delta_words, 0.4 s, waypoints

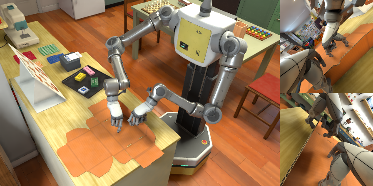R -96 1080 922, -14 99 -7, 41 0 -91, 55, tips 11 2 133, 13 99 135, 7 47 78, -11 44 70. L 25 1045 901, -7 99 -15, 84 14 53, 24, tips 15 -23 122, 17 -80 124, 7 -47 80, -11 -43 72. Camera 1096, 3 67 74, 100 -4 0

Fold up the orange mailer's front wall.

R down 21 away 5 tipaway 1 tipright 1 close 3t500502501i503499501m500500500r500500500 L left 23 up 7 near 59 cw 7 close 1t500499500i500499500m500500500r500500500
